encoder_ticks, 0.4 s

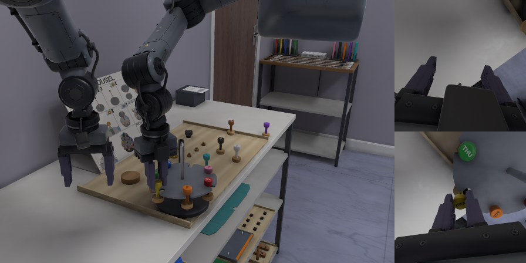R joints 69 -5 -113 83 -66 -18 39, 326 73 942, 0 0 -100, -64 -77 -1, 22. L joints 87 36 -122 103 -58 -10 88, 427 208 1001, 0 0 -100, -92 -40 0, 82. Torso joints 629. Base. Camera -46 821 1420, 31 -87 -38, -94 -34 0
2836,1992,759,2994,1295,1840,2487,22,3039,2463,664,3217,1392,1940,3049,82,629,0,0,2048

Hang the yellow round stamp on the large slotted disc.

2830,2016,751,3021,1304,1825,2487,1,3039,2463,664,3216,1392,1940,3049,82,629,0,0,2048
